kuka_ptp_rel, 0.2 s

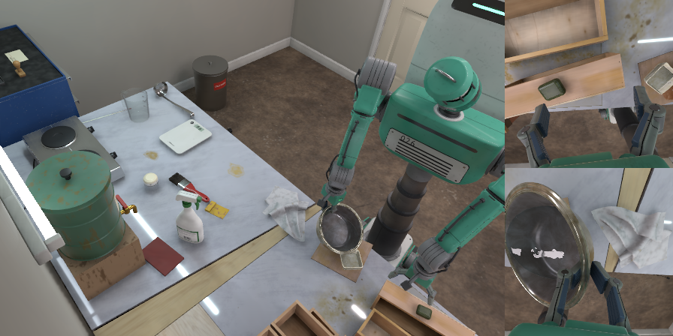R joints 141 -12 12 121 -6 -20 37, 409 -186 155, 1 -6 -100, -25 -97 6, 6. L joints 133 -2 13 101 -15 -33 22, 507 198 167, 0 0 -100, 0 -100 0, 116. Torso joints 332. Base. Camera 1325 153 1330, -55 -42 -72, -65 76 5

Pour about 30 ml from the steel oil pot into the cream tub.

R: GRIP(0.4)
